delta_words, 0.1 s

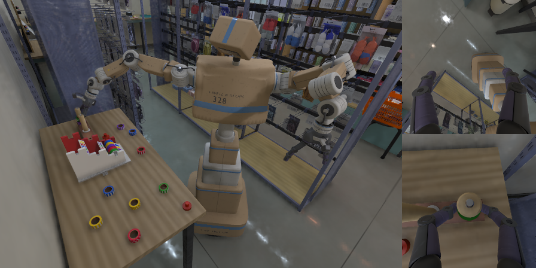R -707 696 1050, -49 82 -30, -52 0 86, 38, tips 0 -27 146, 0 27 146. L 437 537 573, 0 100 0, -100 0 8, 126, tips 0 75 146, 0 -74 147. Base. Camera 772, 3 60 80, 100 -5 0

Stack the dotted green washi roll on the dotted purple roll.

R right 1 down 7 tipaway 0 close 15t500511497i500484496 L right 0 B500500500
